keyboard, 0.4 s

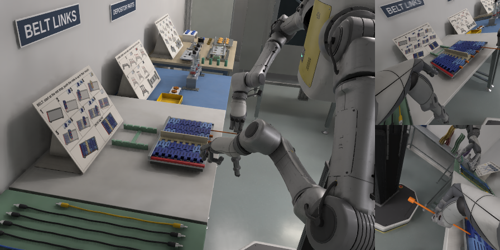R 268 687 1189, 3 100 -1, -22 0 -98, 0, tips 17 41 134, 18 57 136, 7 47 72, -11 45 64. L 149 604 842, 4 97 25, 85 10 -52, 104, tips 9 10 133, 26 -110 135, 7 -113 135, -11 -44 71. Base. Camera 729, 3 48 87, 100 -6 0

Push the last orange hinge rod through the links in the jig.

R> a2 thumb 0 0 -1
